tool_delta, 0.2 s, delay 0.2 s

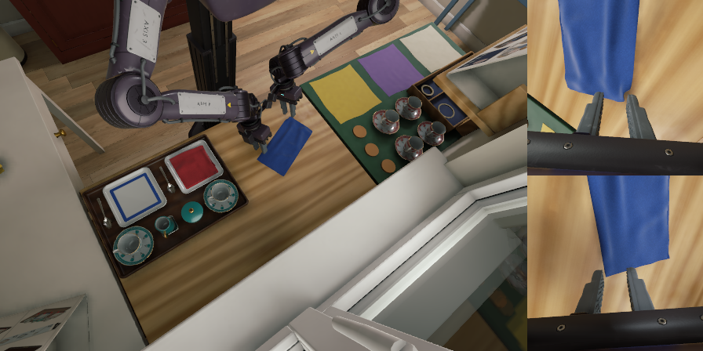R 84 828 419, 32 92 -20, 75 -38 -54, 27. L 197 827 584, 31 92 -22, -75 38 54, 27. Base. Camera 886, 11 93 35, 99 -12 0

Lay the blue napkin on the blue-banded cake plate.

R509504478515497520505 L506464492485510520505 B500500500
